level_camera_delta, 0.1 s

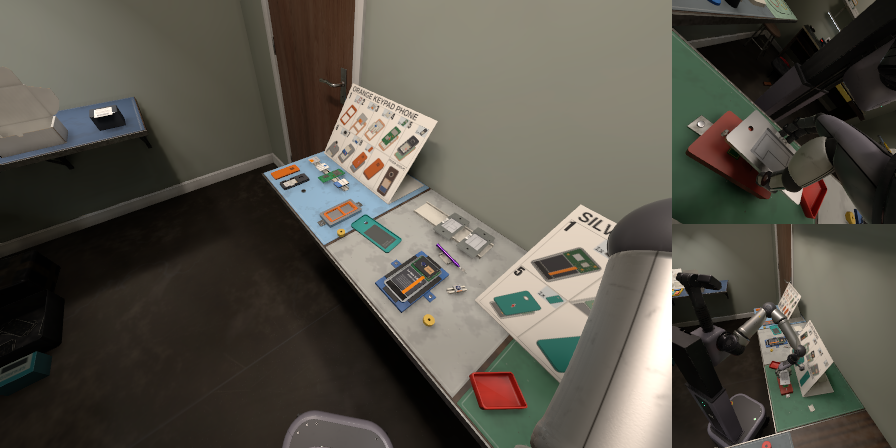R 430 514 -29, 0 100 -2, -89 0 -45, 53, tips 13 6 104, 20 72 106, 5 72 105, -8 36 47. Base. Camera 588, 0 73 68, 100 0 0

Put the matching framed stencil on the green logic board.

R509509478499488499485t501516499i499491500m501493499r500500500 B500500500
